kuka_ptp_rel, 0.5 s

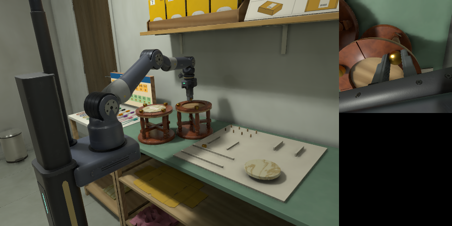R joints -9 71 24 0 86 -90, 719 107 198, 0 -1 -100, 99 16 0, 24. Torso joints 574. Base. Camera -380 -884 583, 64 70 -31, 72 -69 -7

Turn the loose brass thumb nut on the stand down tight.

PTP_REL {A1 -0.04, A2 -0.10, A3 0.24, A4 -0.09, A5 -0.31, A6 64.04}
GRIP(0.0)
